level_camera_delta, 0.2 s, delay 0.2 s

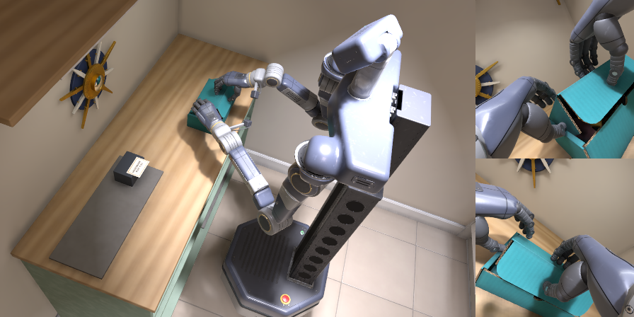R 105 1104 1174, -29 95 10, -91 -30 30, 41, tips 15 19 124, 21 75 125, 4 75 125, -12 72 122, -27 75 109. L 37 1131 1097, -22 72 65, 51 66 -56, 44, tips 15 -20 124, 21 -78 126, 4 -79 126, -12 -79 122, -28 -81 110. Base. Camera 1234, 11 78 61, 99 -14 0

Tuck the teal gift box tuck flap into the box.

R495506502507499521497t500500501i500499501m500499501r500503500l500502500 L500503501500500500513t501514501i500500500m500499500r500500500l500500500 B500500500
